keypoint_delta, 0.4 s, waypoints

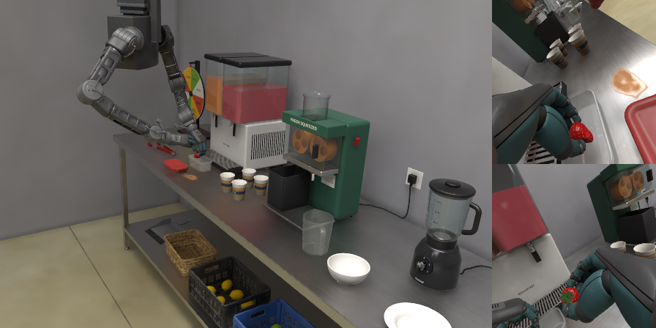R -270 735 2337, 28 52 81, 96 -11 -26, 24, tips 15 27 125, 24 66 125, 6 66 125, -10 40 64. L -234 859 2529, 3 100 5, -76 -1 65, 25, tips 15 -26 124, 24 -67 126, 6 -65 125, -10 -41 65. Base. Camera 941, 2 34 94, 100 -5 0

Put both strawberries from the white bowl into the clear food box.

R500500500505499498496500501t500502499i500499500m500499499r500500499 L493550493511499504504498510t500497500i500502499m500501500r500500500 B500500500
